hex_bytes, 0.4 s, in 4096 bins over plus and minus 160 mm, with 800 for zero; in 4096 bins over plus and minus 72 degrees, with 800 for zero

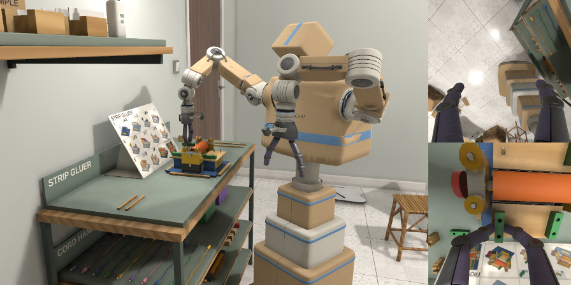R -127 432 1743, 1 100 -1, -29 -1 -96, 11, tips 0 -14 145, 0 13 146. L 212 359 1121, 0 100 0, -60 0 80, 126, tips 0 75 146, 0 -74 147. Base. Camera 1354, 0 24 97, 100 1 0

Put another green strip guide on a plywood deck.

7FF80A86A80180580FFFF800800800800800800800800800800800800000800800800800800800800800800
